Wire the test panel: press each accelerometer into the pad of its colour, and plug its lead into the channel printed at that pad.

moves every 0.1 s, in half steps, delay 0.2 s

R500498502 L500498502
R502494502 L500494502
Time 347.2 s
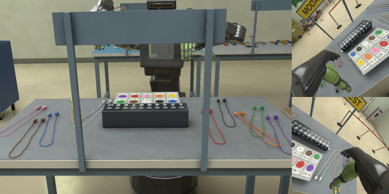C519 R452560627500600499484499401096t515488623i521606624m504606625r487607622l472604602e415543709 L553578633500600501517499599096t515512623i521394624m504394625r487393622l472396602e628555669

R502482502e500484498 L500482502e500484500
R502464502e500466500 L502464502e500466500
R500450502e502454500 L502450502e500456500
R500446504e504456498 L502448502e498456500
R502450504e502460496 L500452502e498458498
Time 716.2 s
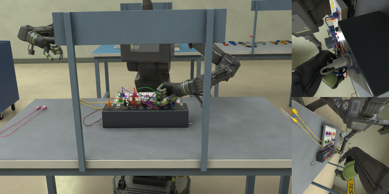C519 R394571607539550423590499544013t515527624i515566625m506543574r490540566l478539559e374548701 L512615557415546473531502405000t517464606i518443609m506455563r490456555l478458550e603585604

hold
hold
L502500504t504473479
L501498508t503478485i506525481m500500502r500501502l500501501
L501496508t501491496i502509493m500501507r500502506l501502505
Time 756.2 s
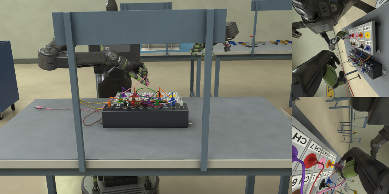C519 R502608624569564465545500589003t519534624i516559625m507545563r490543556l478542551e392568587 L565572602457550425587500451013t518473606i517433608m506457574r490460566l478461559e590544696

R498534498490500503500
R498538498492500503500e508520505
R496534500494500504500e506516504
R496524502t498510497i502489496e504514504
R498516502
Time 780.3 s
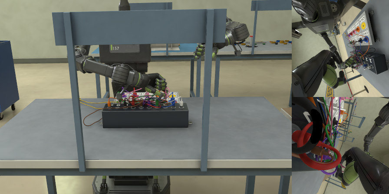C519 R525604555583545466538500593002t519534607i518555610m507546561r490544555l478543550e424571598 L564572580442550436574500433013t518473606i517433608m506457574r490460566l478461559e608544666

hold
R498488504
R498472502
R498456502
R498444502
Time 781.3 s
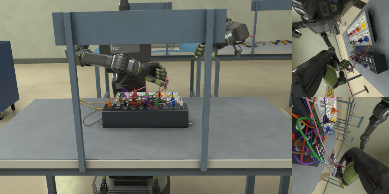C519 R525592555583545466538500593001t519534607i518555610m507545562r490544555l478542550e421565596 L563572580442550436574500433013t518473606i517433608m506457574r490460566l478461559e608544667

hold
R498514504
R498532504498500500500
R498546502496500500500
R498552502
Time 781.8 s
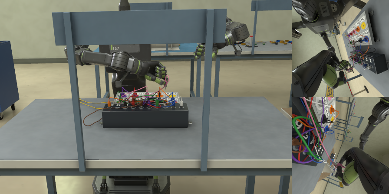C519 R525591555583545466538500593001t519534607i518555610m507545562r490544555l478542550e421565596 L563572580442550436574500433013t518473606i517433608m506457574r490460566l478461559e608544667

R498554504498500500500
R498550504
R498538502
R498526502
R498516504
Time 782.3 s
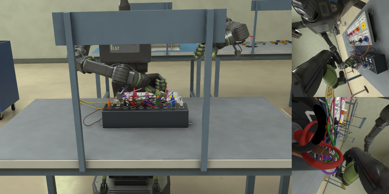C519 R525606555583544466537502593001t519534607i518555610m507545562r490544555l478542550e423572598 L563572580442550436574500433013t518473606i517433608m506457574r490460566l478461559e608544667

R498512504
R498510502
R498508504t501518489i505479485m500500501r500500501l500500501
R498504504t502521487i506477483
R498502502t502524484i506475480
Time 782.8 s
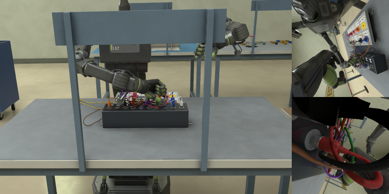C519 R525611555583544465537502593001t519534607i518555610m507545562r490544555l478542550e425575599 L563572580442550436574500433013t518473606i517433608m506457574r490460566l478461559e608544667

Rt503526482i507473477
Rt504528479i508471474
Rt504529477i508470472
R498502502
R498504502t504529478
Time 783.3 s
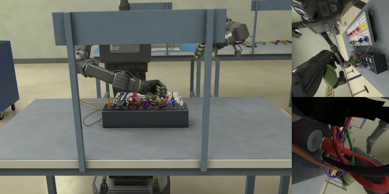C519 R525612555583544466537502593001t518534607i518555610m507545563r490544556l478542551e425575600 L563572580442550436574500433013t518473606i517433608m506457574r490460566l478461559e608544666

R498506504
R498506504
hold
R498506502
hold
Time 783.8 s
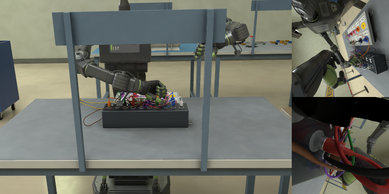C519 R525612555583544466537502593001t518535607i518556610m507545563r490544556l478542551e426575600 L563572580442550436574500433013t518473606i517433608m506457574r490460566l478461559e608544666

hold
hold
R496508502
R496512502
R496516502
R496514502
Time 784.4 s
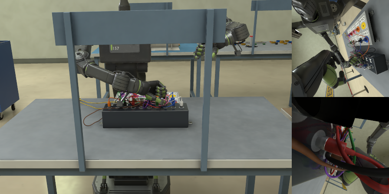C519 R525613555583544466537502593000t518535607i518556610m507545563r490544556l478542551e426575600 L563572580442550436574500433013t518473606i517433608m506457574r490460566l478461559e608544666

R496518502
R498498502
hold
hold
hold
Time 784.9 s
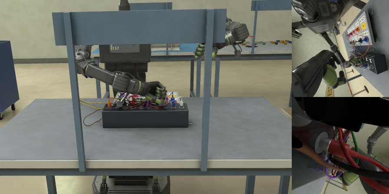C519 R525614555583545466537503593000t518535606i518556609m507545563r490544556l478542551e426576600 L563572580442550436574500433013t518473606i517433608m506457574r490460566l478461559e608544666

hold
hold
Rt504527480i508470474r500499500
R498498504t502519489i505479484m500499503r500499502l501499502
Rt500505497i501497495m500499506r500498506l501499503
Rt499495501i499508498m499499510l501498507
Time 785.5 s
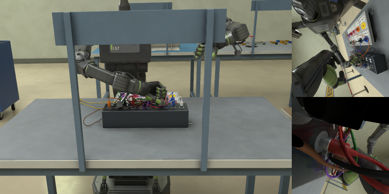C519 R525613555583545466537502593000t518535606i518556609m507545563r490543556l478542551e426576600 L563572580442550436574500433013t518473606i517433608m506457574r490460566l478461559e608544666

Rt500493501i499509498
R498496504t500493502i499508500r500500502
Rt500495499i499504500m500500502r500500502l500499502
Ri500500501
Ri500499500r500500502l500500501
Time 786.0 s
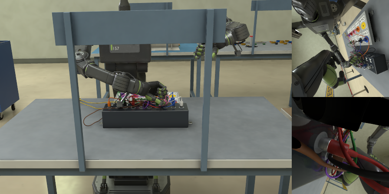C519 R525613555583545466537502593012t517528608i517565607m506544573r490541562l479539558e426576600 L563572580442550436574500433013t518473606i517433608m506457574r490460566l478461559e608544667

Rt501501499
R498494502i500499500
R500486502500500498500t501502500r500499501
R500480502502500498500
R500478502504500498500t500502501r500499501
R498480502
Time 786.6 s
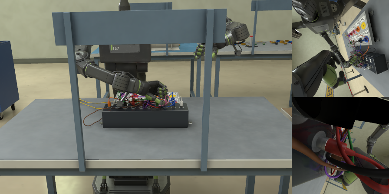C519 R525613555583545466537502593012t517527605i517565608m506543574r490541565l478539559e426575600 L563572580442550436574500433013t518473606i517433608m506457574r490460566l478461559e608544667

R498488502
R498494502
hold
hold
hold
hold
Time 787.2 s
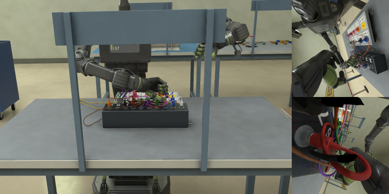C519 R525609555583545467537500593010t518529607i517565608m506543574r490540566l478539559e426574599 L563572580442550436574500433013t518473606i517433608m506457574r490460566l478461559e608544667

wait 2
R496498504t500504500i501495500
hold
R498500502i501495500
R498500502t500502500i501495500
R498500504t500502500i500495500
R498500504t500502500i500495500
R498502502t500503500i500495500
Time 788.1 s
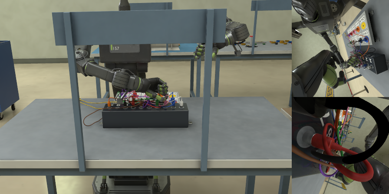C519 R525609555583545467537500593003t518533607i519559608m506543574r490540566l478539559e426574599 L563572580442550436574500433013t518473606i517433608m506457574r490460566l478461559e608544667

R498504502t500503500i501495500
R498508502t500503499
R498512502t500501498i500497498
R496518502t501507496i502492495m500500498r500500498l501500498
R494524500t501511493i502488492m500500497r500500497
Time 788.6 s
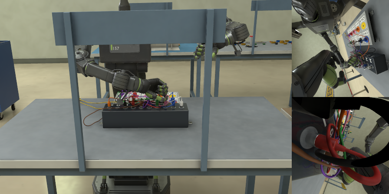C519 R525610555583544467537500593000t518536607i519554609m506543574r490540566l478539559e426575599 L563572580442550436574500433013t518473606i517433608m506457574r490460566l478461559e608544667

R494528498t501512494i502487492m500500497l501500497
R494530496t501512494m500500497r500500497
R494526498500502502500m500500497r500500497l500500498
Rt502511494m500500497l500500498
Rm500500497r500500497l500501498
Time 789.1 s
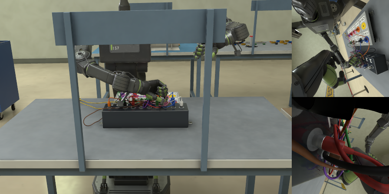C519 R525612555584544467537500593000t517538605i519552607m506544570r490540562l479539556e428575600 L563572580442550435574500433013t518473606i517433608m506457574r490460566l478461559e608544666

hold
R494522498m500500498l500500498
R494512498t501506496i501494496m500500501r499500500l501500500
R494500498t501498501i499504500m500500505r499500503l500499504
R494498498t500492502i498512501m500500504r500499504l500499504
R494496502t500490503i498513501m500500503r500499504
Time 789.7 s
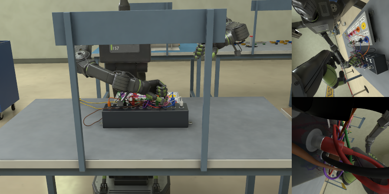C519 R525612555583544467537500593000t517538605i519552607m506544566r490540559l479540553e427575600 L563572580442550435574500433013t518473606i517433608m506457574r490460566l478461559e608544666

R483486509i498511501m500500502r500500502l500500502
R471472516t500497499i499504500m500500502r500500502
R456456521i500500499m500500503l500500502
R448448522i500498500r500500502
R450444520m500500502r500501501
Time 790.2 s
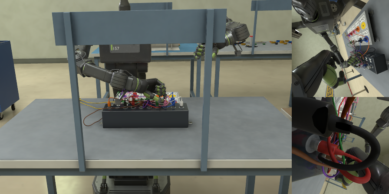C519 R522609556583545466538500593012t517528608i517567608m506543572r490539564l478539558e421575599 L564572580442550436574500433013t518473606i517433608m506457574r490460566l478461559e608544667

R461444517r500501501
R473454512
R483470509
R492484505
hold
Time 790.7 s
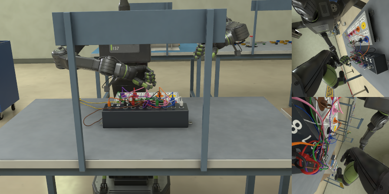C519 R511596560583544466538500593011t517529606i517565608m506543574r490540566l478539559e405569599 L563572580442550436574500433013t518473606i517433608m506457574r490460566l478461559e608544666

hold
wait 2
Rt501498505i499504506
Rt501487514i498516515
Rt500472518i497531516
Rt498465512i499534508
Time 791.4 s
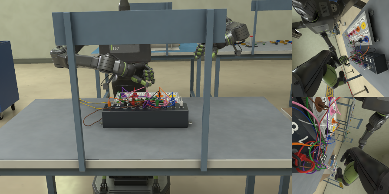C519 R510594561583544467537500593011t517528607i517566609m506543574r490540566l478539559e404568599 L563572580442550436574500433013t518473606i517433608m506457574r490460566l478461559e608544666

Rt498472503
Rt498485498i501510498
hold
Ri500501500
Rt499503501i500497501
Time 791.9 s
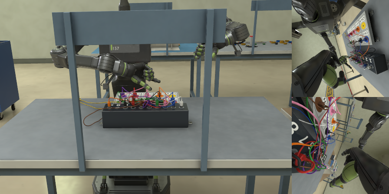C519 R510594561583544467537500593069t516490623i515604624m506543574r490540566l478539559e404568599 L563572580442550436574500433013t518473606i517433608m506457574r490460566l478461559e608544666

R485498513504500506500t500518502i500481502
R466498529509502515500i500482502
R442498548512504523500t500513500i500486500
R425496563518504531500t500509499i500489500
R414498572521504538500t500511500i500488500
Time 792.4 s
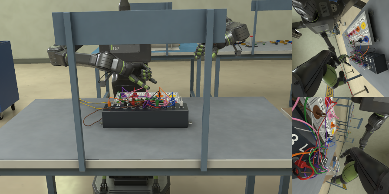C519 R507594563580550467538499592050t515502625i515590626m506543574r490540566l478539559e401566599 L564572580442550436574500433013t518473606i517433608m506457574r490460566l478461559e608544667

R410498575523504540500t500514500i500488500
R408500577525504540500t500512500i500488500
R408500577525506540500t500509500i500489500
R410500575523506540500t500509500i500495500e458446525
R410500577523504542500t500501500e460450527
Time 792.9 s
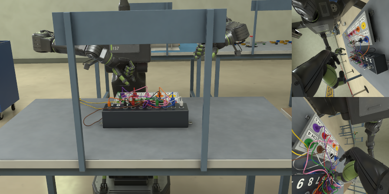C519 R482596584555581478544494590022t515520624i515571625m506543574r490540566l478539559e383551604 L563572580442550436574500433013t518473606i517433608m506457574r490460566l478461559e608544666

R410502575525504542500t500505498i501492498m500500499r500500499l501500499e468456526
R410502575525504540500t500501500i500499500m499500500r500500501l501500500
R410502575525504540500t501509498i501492498m500500499r500500499l501500499
R410504575523504540500t501516496i502487496m500500497r500500497l500500498
R410504575523506542500t499499500i499502500m500500501r500500501l500500501
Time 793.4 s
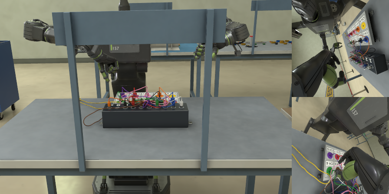C519 R457597605521598496551492586012t515527624i516564625m506543574r490540566l479539559e371539612 L563572580442550436574500433013t518473606i517433608m506457574r490460566l478461559e608544666

R410504575525506542500t500502500i500498500m500501500r500501500l500501500
R412512574525504542500t499492503i498509503m500500502r500500502l500500502
R414526570525504542500
R425552563527506544500e494512502
R440578552527506544500e516526477
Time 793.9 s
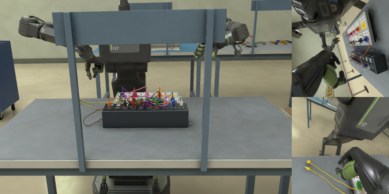C519 R434599624487598516558494582005t515532623i516560624m506544573r490540565l479539559e363535620 L563572580442550436574500433013t518473606i517433608m506457574r490460566l478461559e608544666

R453590537523504540500e527550466
R464592529520504534500i500501500e524568470
R478576520514504523500e518562477
R489554511505502510500e511548491
R496530506500500504500e502528498
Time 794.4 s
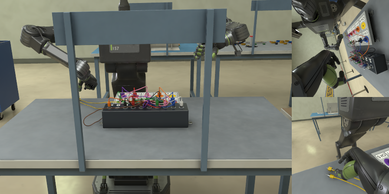C519 R417621638453579540563499577011t515528625i515565625m506543574r490540566l479539560e365545616 L564572580442550436574500433013t518473606i517433608m506457574r490460566l478461559e608544666

hold
hold
R498500500500500498500
hold
R498498502
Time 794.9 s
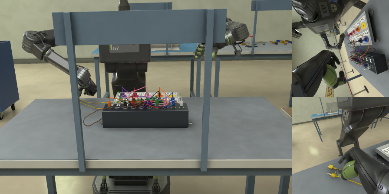C519 R416627639450576541564500577011t515528625i515565625m506543574r490540566l479539560e367552615 L563572580442550436574500433013t518473606i517433608m506457574r490460566l478461559e608544666

hold
R489506511
R478518526500504500500e478518522
R471528534e465530535
R470534532500504500500
R478532522
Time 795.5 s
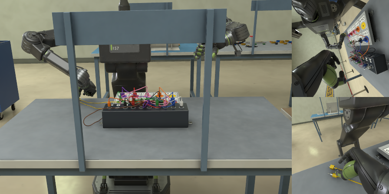C519 R414629641451576542565500576011t515528625i515565625m506543574r490540566l479539560e364554617 L564572580442550436574500433013t518473606i517433608m506457574r490460566l478461559e608544666

R491526511
R498514502
hold
R498502502
hold
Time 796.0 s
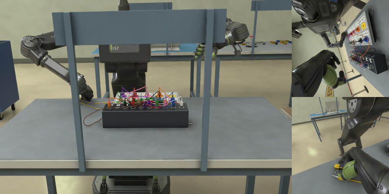C519 R410636646451576543566500575010t516529625i515565625m506543574r490540566l479539560e361559621 L563572580442550436574500433013t518473606i517433608m506457574r490460566l478461559e608544666

Rt498503500i499498500
R498500502t499505500i500496500
R498498502t499506500i500495500
R498498502t499507500i501494500
Rt499506499i501495500
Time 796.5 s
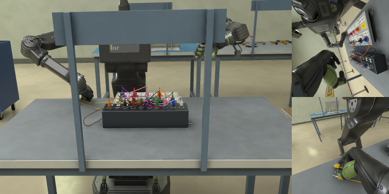C519 R410636646451576543566500575010t516529625i515564626m506543574r490540566l479539560e361559621 L563572580442550436574500433013t518473606i517433608m506457574r490460566l478461559e608544666

Rt499504499i500497499
Rt500512496i501489496m500500498r500501498l500500498
Rt501517494i502484494m500500497r500500497l501500497
Rt501511496i502489496m500500497
Rm500500497r500500497l501501497
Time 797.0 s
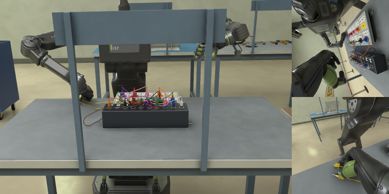C519 R410636646451576543566500575003t516534625i516560626m506543574r490540566l479539559e361559621 L563572580442550436574500433013t518473606i517433608m506457574r490460566l478461559e608544666

R498498502m500500497r500500497
R498492502m500500497l500500498
R500472502m500500497r500500497l500500498
R506448500496500496500
R520424500491498485500i501490497m500500497r500500497l500501498
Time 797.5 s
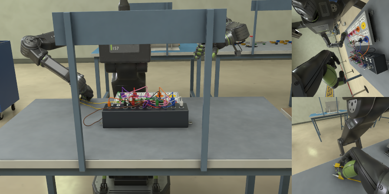C519 R410635646451576543566500575002t516534624i516559625m506544569r490540561l479540555e361558621 L563572580442550436574500433013t518473606i517433608m506457574r490460566l478461559e608544666

R532408496486498479500
R538402497484496477500t502512497m500500497r499501498l500501498
R544402495482496475500t502514495i502487495m500500497
R553404494482496473500t502516495i503484494m500501498l500501499
R563414491482496471500t501518494i503482493m500501498r500502499l500501499
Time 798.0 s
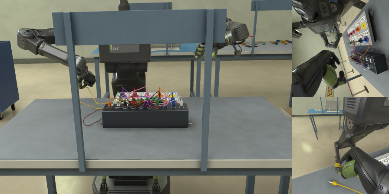C519 R417615645462586534564498577002t516534624i516559625m507544565r490540558l479541552e356548626 L563572580442550436574500433013t518473606i517433608m506457574r490460566l478461559e608544666

R575430490482496471500t502521492i504480492m500501499e522464478
R587446487480496468500t502523491i504478490e533464466
R595464485480496468500i504477490
R602480484482496471500
R604492484482496473500t504523491
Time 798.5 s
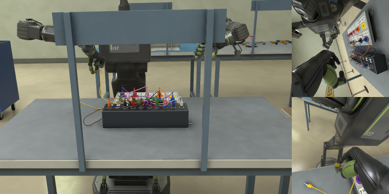C519 R436595641486598516560496580002t516535624i519559625m507545563r490542556l478542551e359538623 L563572580442550436574500433013t518473606i517433608m506457574r490460566l478461559e608544666

R604498484482496473500
R604500482482498471500
R606500482482498471500
R604500484482496471500
R606502484482496471500
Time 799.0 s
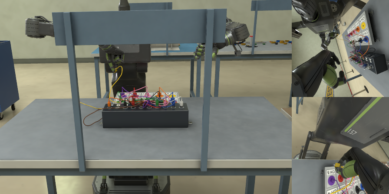C519 R465592635510599499556495583002t516535624i516559625m507545562r490542556l478542551e376536609 L564572580442550436574500433013t518473606i517433608m506457574r490460566l478461559e608544666

R606502482482496471500
R604502482482496473500
R606502482482496473500
R606502482482498471500
R606502482482498471500
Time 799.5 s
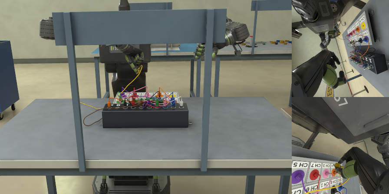C519 R495592630534593484551496586002t516535624i516559625m507545562r490542556l478542551e396537599 L563572580442550436574500433013t518473606i517433608m506457574r490460566l478461559e608544666

R604504482482496471500
R604510482480496470500
R594522483480496470500
R565552489482498473500t500524490
R535570495484498477500
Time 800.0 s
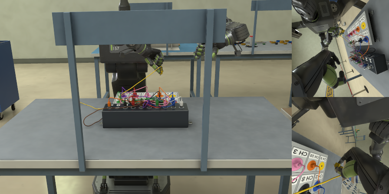C519 R524593624557577472547498588002t518535624i516559625m507545562r490542556l478542551e416540595 L563572580442550436574500433013t518473606i517433608m506457574r490460566l478461559e608544666

R512562499489498485500
R502540500t500523491i504478491
R498520502t499516495i503485495r500501499
Rt498511497i501490497
hold
